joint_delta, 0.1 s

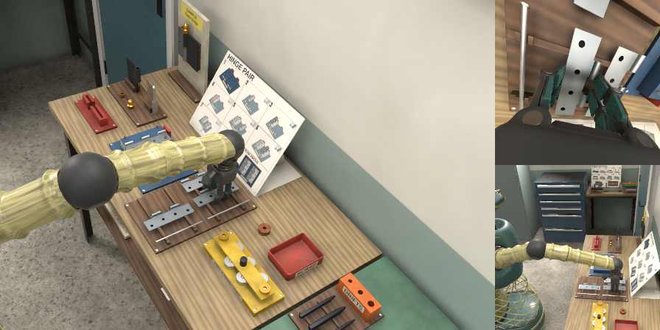R joints 131 36 17 73 -27 -62 12, 872 -466 25, 5 20 -98, 24 95 21, 51. Torso joints 438. Base. Camera 19 -1196 1216, 59 43 -69, 65 -75 9

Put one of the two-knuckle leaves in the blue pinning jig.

R512497499502498492495489 B500500500
